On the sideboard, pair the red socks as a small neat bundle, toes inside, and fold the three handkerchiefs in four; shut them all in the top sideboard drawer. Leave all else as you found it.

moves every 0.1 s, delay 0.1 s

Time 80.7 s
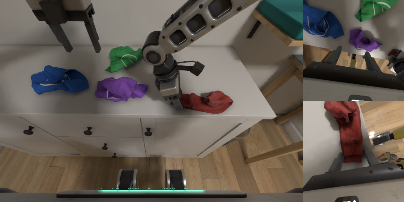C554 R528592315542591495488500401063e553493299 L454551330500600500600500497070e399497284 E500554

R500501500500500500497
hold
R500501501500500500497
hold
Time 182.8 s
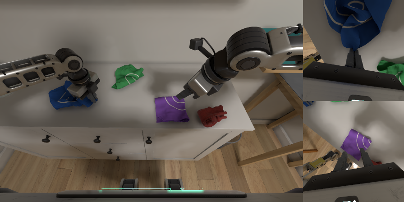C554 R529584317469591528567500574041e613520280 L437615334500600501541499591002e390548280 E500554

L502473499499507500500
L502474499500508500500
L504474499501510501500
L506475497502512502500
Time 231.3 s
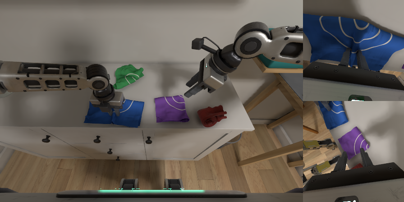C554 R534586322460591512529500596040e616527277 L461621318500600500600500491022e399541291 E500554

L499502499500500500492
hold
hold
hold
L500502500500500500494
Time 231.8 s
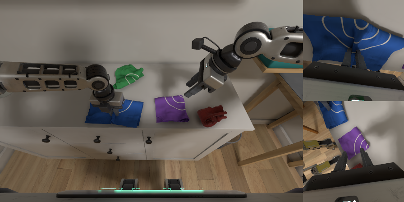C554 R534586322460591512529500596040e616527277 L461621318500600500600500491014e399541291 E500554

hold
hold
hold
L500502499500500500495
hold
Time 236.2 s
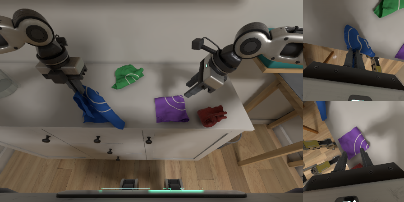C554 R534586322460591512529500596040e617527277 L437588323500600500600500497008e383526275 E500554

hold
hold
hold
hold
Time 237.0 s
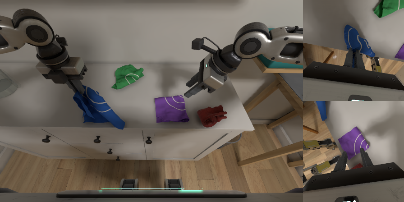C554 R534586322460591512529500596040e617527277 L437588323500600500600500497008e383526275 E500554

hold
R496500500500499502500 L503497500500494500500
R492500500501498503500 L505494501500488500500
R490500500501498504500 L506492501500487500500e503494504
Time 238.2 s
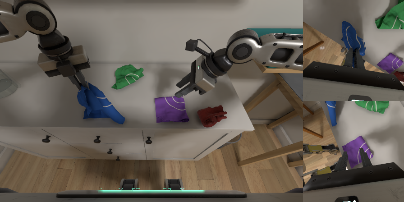C554 R525587322448585512524501597037e615529279 L442581323500600500592500539007e386524279 E500554

R490501500501499504497 L506493501500487500500
R490501500501498504500 L505493500500487500500
R490500500501498503500 L505493501500487499500
R490500500501498504500 L506493501500487499500
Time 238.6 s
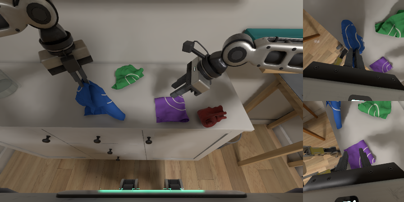C554 R521587322443581512521501598034e614531280 L445578324500600500582500557007e387523280 E500554

R490500500501499504500 L506493501500487500500
R491501500501499504500 L506493500500487500500
R490501499501498504500 L506493500500487500500
R490501499500498504500 L506493501500487500500e503493503
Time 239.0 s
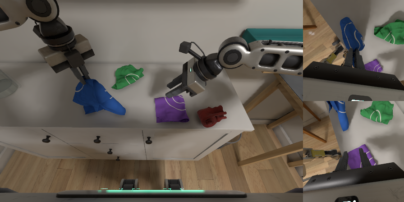C554 R516587322438578512519501598034e613533281 L447575324500600500570500572007e388522282 E500554

R490500500500498504497 L506493501500487500500
R490500500501499503497 L506493501500487500500
R490500500501499503500 L506493501500487500500
R490500499501498504500 L506493501500487500500
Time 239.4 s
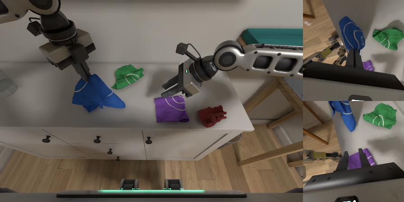C554 R512588322434574511517501599031e611535283 L450572324500600500554500584002e390519283 E500554

R490500500501498504500 L505493501500486500500
R490500500501498504500 L506492500500486500500
R490501500501499504500 L506493500500487500500
R491501500501499504500 L506493501500487500500
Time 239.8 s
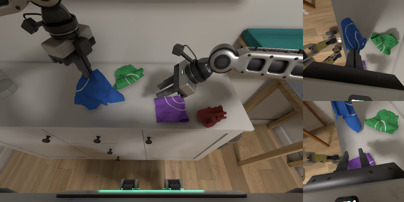C554 R508588322430571510514500599031e610537284 L452569325500600500536500593002e392518285 E500554

R491501500500498503500 L505493501500488500500
R494500500500499502500 L503496500500492500500
L501499500
hold
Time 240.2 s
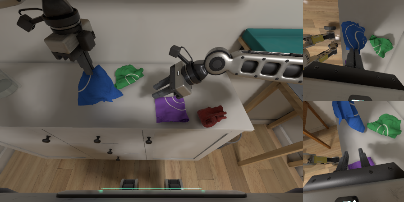C554 R504588322426567509512500599031e608539285 L454567325500600500520500598002e393517286 E500554

hold
hold
hold
hold
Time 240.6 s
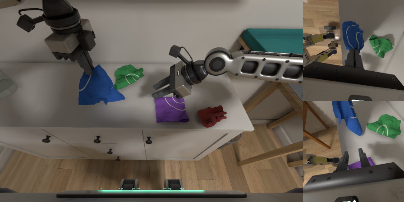C554 R504588322426567509512500599031e608539285 L454567325500600500520500598002e393517286 E500554

hold
hold
hold
hold
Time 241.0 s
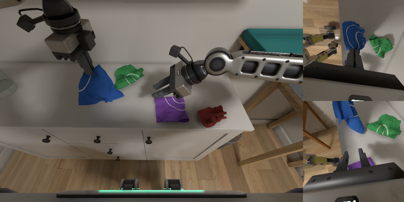C554 R504588322426567509512500599031e608539285 L454567325500600500520500598002e393517286 E500554

hold
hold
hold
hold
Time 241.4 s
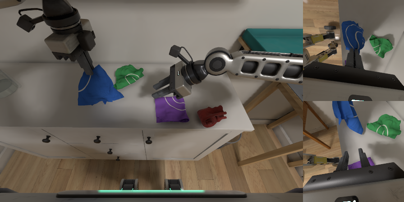C554 R504588322426567509512500599031e608539285 L454567325500600500520500598002e393517286 E500554

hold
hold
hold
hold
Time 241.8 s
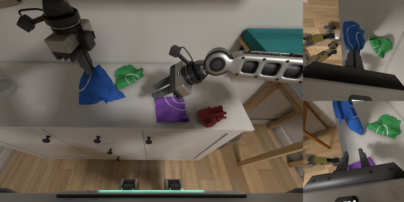C554 R504588322426567509512500599031e608539285 L454567325500600500520500598002e393517286 E500554

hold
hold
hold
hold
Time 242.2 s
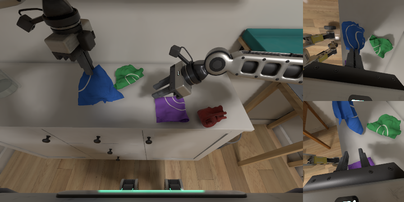C554 R504588322426567509512500599031e608539285 L454567325500600500520500598002e393517286 E500554

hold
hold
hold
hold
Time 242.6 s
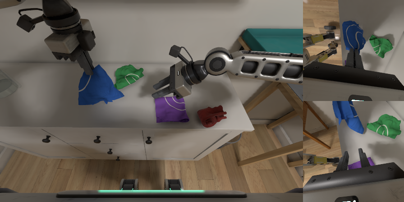C554 R504588322426567509512500599031e608539285 L454567325500600500520500598002e393517286 E500554

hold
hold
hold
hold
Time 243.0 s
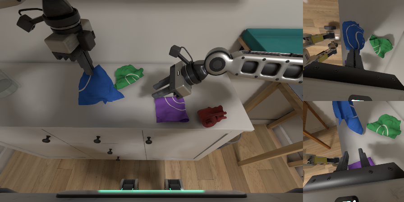C554 R504588322426567509512500599031e608539285 L454567325500600500520500598002e393517286 E500554

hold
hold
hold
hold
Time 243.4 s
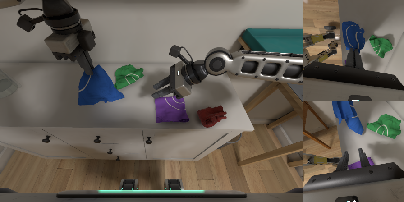C554 R504588322426567509512500599031e608539285 L454567325500600500520500598002e393517286 E500554

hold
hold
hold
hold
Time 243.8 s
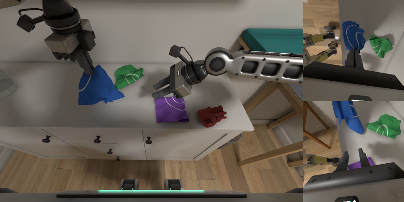C554 R504588322426567509512500599031e608539285 L454567325500600500520500598002e393517286 E500554

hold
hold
R498500500 L501500501500505500500
R496499500500499500500e497496504 L502500502500511500500
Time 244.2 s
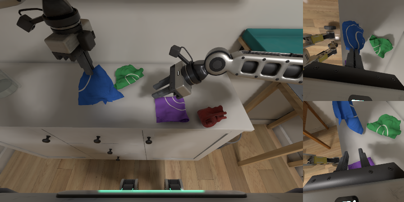C554 R504588322426567509512500599031e608539285 L454567325500600500521500598002e393517286 E500554

R496499500 L503500502500513500500
R496499500 L503500501500512500500e503497502
R496499500 L503500501500512500500
R496499500 L503499502500513500500
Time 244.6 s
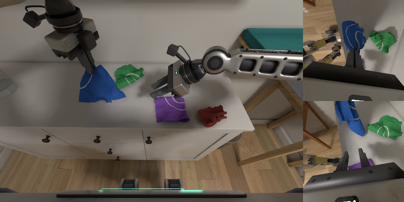C554 R502587322426567508511500599031e607537287 L456566325500600500538500592002e394516287 E500554

R495499500500499500500 L503500502500513500500
R495499500 L503500502500512500500
R496499500 L502500502500512500500
R496500500 L502500502500513500500
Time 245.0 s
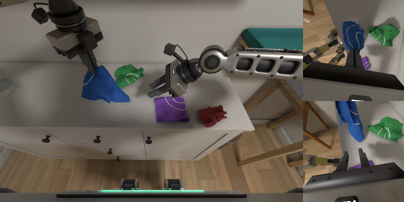C554 R500587322426567508510500599031e606537288 L457566326500600500555500584002e395516288 E500554

R496499500500499500500 L503500502500513500500
R496499500 L503500502500512500500
R495499500 L503500501500512500500
R495499500 L503500501500513500500
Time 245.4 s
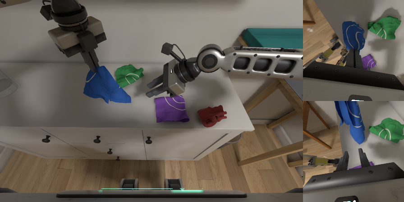C554 R498586322426567507509500600031e604537289 L458566327500600500569500572002e396517289 E500554

R495499500 L503500502500513500500
R496499500500499500500 L503500502500512500500
R496499499 L502500502500512500500
R496499499 L502500502500513500500
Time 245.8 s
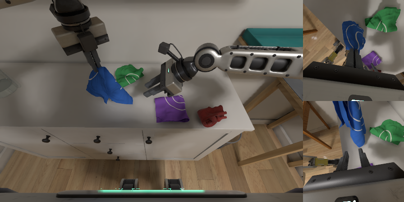C554 R497586322426567506509500600031e603537290 L459566328500600500582500558002e398517290 E500554

R495500500 L503500501500513500500
R495500500 L503500501500512500500e502496501
R496499500500499500500 L503500502500512500500
R496499500 L503499502500513500500
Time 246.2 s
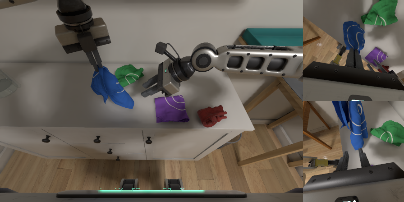C554 R494586322426567506508500600031e601537291 L460566328500600500591500541002e399517291 E500554

R496499500 L503500502500513500500
R495499500 L502500502500512500500
R495499500 L502500502500512500500
R496499500500499500500 L502500501500512500500
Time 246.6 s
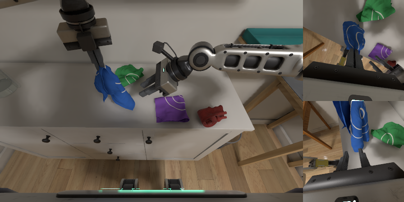C554 R493585322426567505508500600031e600537292 L461566329500600500597500524002e400517292 E500554

L502500501
L501500500501502500500
hold
L500500500500500500500
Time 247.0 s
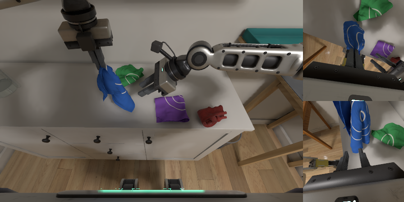C554 R492585322426567505507500600031e599537293 L462566329500600500599500515002e400517292 E500554

hold
hold
hold
hold
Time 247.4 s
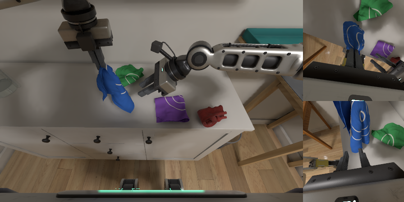C554 R492585322426567505507500600031e599537293 L462566330500600500599500515002e400517292 E500554

hold
hold
hold
hold
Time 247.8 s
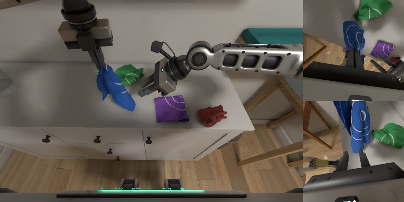C554 R492585322426567505507500600031e599537293 L462566330500600500599500515002e400517292 E500554

hold
hold
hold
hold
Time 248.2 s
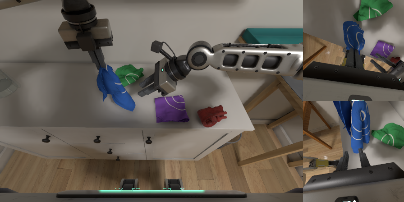C554 R492585322426567505507500600031e599537293 L462566330500600500599500515002e400517292 E500554

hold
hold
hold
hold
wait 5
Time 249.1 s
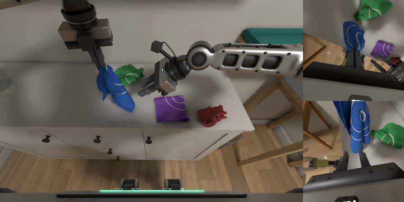C554 R492585322426567505507500600031e599537293 L462566330500600500599500515002e400517292 E500554

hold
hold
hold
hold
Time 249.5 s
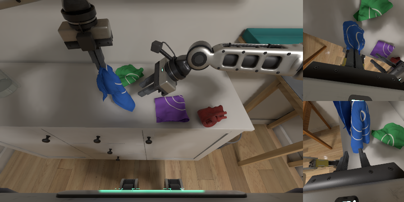C554 R492585322426567505507500600031e599537293 L462566330500600500599500515002e400517292 E500554

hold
R491500499500500504495
R483500498501500508490
R480500498501500509500
R480500499501500509496
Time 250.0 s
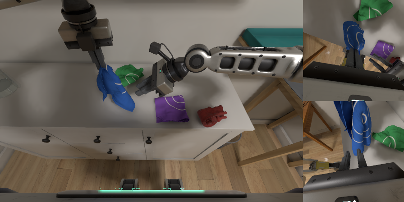C554 R488585321422563505507500600021e598540293 L462566330500600500599500515002e400517292 E500554

R480500498500500510500e492512502
R481500498500500509500e492511502
R488500499500501506500
hold
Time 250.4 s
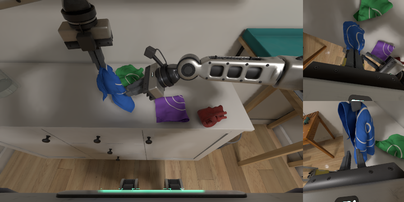C554 R480585321415552505506500600017e594545294 L462566330500600500599500515002e400517292 E500554

R500500500500500500500
R501500500
hold
hold
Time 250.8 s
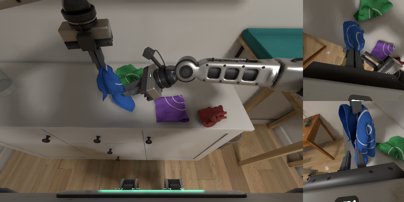C554 R479585321414550506507500600017e594546294 L462566330500600500599500515002e400517292 E500554

hold
R495502500
R491504500
R489505499
R489505499
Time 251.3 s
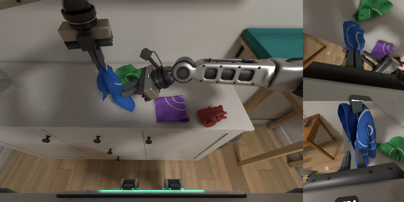C554 R476586321414550506507500600017e592546295 L462566330500600500599500515002e400517292 E500554

R489505500
R489505500
R489504499
R489504500
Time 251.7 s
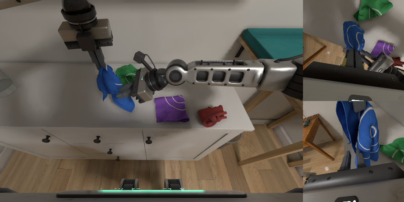C554 R471588320414550506507500600017e588548297 L462566330500600500599500515002e400517292 E500554

hold
R498501500
hold
hold
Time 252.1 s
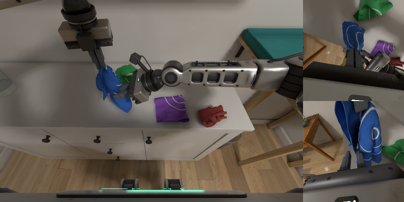C554 R469589321414550506507500600017e585548298 L462566330500600500599500515002e400517292 E500554

hold
hold
hold
R500500500500500500483
